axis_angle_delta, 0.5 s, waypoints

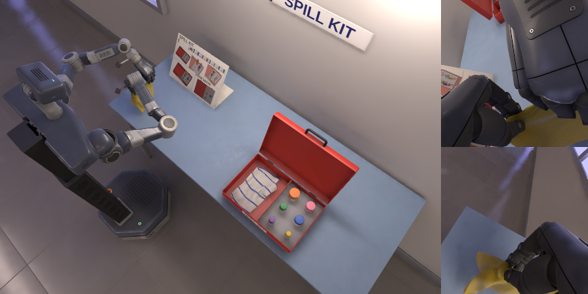R 431 130 1018, 0 -1 -100, 17 99 0, 0, tips 14 37 124, 21 51 126, 4 51 125, -13 48 122, -28 49 109. L 543 129 1016, -1 0 -100, -17 99 0, 0, tips 16 -41 124, 22 -55 126, 5 -54 126, -13 -47 121, -28 -49 109. Base. Camera 13 -1006 2393, 31 33 -89, 67 -74 -4

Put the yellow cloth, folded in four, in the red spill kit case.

right position: 0.0 -0.2 -0.1; rotation: 0.42 0.15 -0.90 0.1; thumb: 0.6 3.7 -1.9; index: -0.3 -2.1 -1.0; middle: 0.1 -1.1 -0.6; ring: 0.0 -0.1 0.0; little: 0.0 0.0 0.0
left position: 0.1 -0.1 0.1; rotation: 0.74 -0.67 0.08 0.2; gripper: 0.0; thumb: 0.4 -3.5 -1.9; index: -0.3 2.2 -1.1; middle: 0.0 1.1 -0.5; ring: 0.0 0.0 0.0; little: 0.0 0.0 0.0
base: 0.1 -9.3 -0.1
